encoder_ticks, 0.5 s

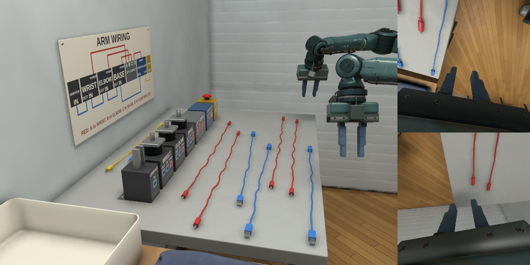R joints 104 37 -103 66 -96 99 -65, 579 -353 135, 0 -34 -94, 100 1 0, 30. L joints 103 27 -102 66 -93 101 -54, 578 257 133, -1 35 -94, -100 -1 1, 30. Torso joints 296. Base. Camera 844 1098 483, 12 -93 -34, -99 -12 -3
3226,2472,871,2794,956,3169,1309,30,3217,2353,882,2794,990,3201,1437,30,296,0,0,2048

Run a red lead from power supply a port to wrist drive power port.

3226,2471,871,2792,956,3168,1309,30,3216,2352,882,2792,990,3200,1434,30,296,29,10,2039
